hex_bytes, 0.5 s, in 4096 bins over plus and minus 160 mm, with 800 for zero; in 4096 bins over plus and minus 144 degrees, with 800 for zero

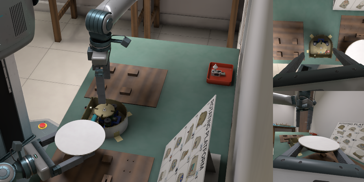R -196 995 991, 82 0 57, 57 -1 -82, 114. L -129 943 1196, 0 100 -1, -6 -1 -100, 128. Base. Camera 1093, -1 63 78, 100 2 0

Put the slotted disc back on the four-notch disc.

8114C3C5B80080080020D8067F17D8800800800000800800800
